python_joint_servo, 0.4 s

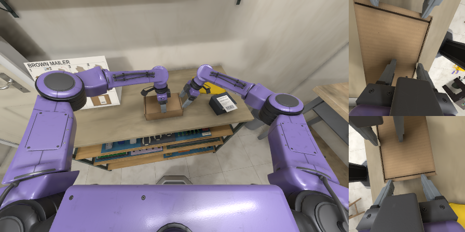R joints 85 25 82 65 -42 -78 -46, 594 -55 931, -8 46 -88, 99 17 0, 74. L joints 102 16 61 76 -41 -85 -4, 543 65 937, -9 -1 -100, -98 -17 9, 56. Torso joints 793. Base. Head 0 57. Camera 117 0 1495, 54 0 -84, 0 -100 0
right.servo_j([1.481, 0.435, 1.429, 1.136, -0.730, -1.356, -0.794])
right.gripper.move(0.074)
left.servo_j([1.787, 0.286, 1.060, 1.325, -0.722, -1.481, -0.078])
left.gripper.move(0.056)
torso.move(0.793)
base.move(0.000, 0.000, 0.000)
head.move(0.000, 1.001)

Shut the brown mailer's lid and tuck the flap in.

right.servo_j([1.515, 0.454, 1.432, 1.177, -0.730, -1.387, -0.745])
right.gripper.move(0.036)
left.servo_j([1.805, 0.287, 1.062, 1.327, -0.697, -1.500, -0.072])
head.move(0.002, 0.999)
